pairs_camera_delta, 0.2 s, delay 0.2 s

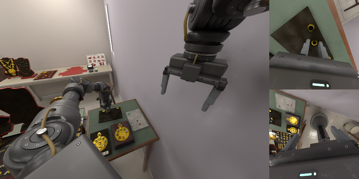R 147 25 278, 0 83 56, 78 35 -52, 110. L -268 211 911, 0 83 56, 45 -50 74, 29. Base. Camera 715, 0 -83 -56

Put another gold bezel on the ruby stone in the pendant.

R: position x=+0 y=+0 z=+0 | L: position x=+1 y=+3 z=+3 rotation rx=+0.1 ry=+0.0 rz=+0.0 | base forward=+0 left=+0 turn_left=+0.0
